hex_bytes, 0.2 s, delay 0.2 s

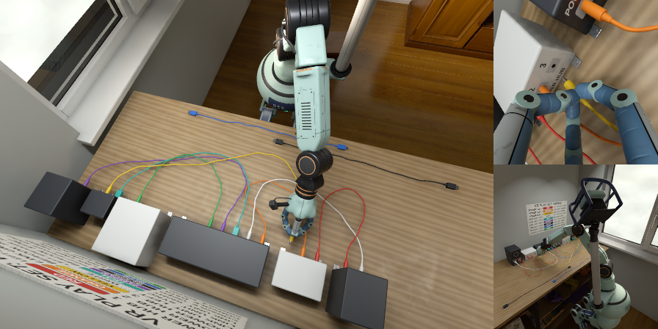R 97 815 133, -18 78 -60, 23 62 75, 0, tips 0 -3 140, 10 2 144, -10 1 144. Base. Camera 1649, -5 91 41, 100 6 0

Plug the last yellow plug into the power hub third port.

800800800800800800D6D800800800800800800800800800800800800
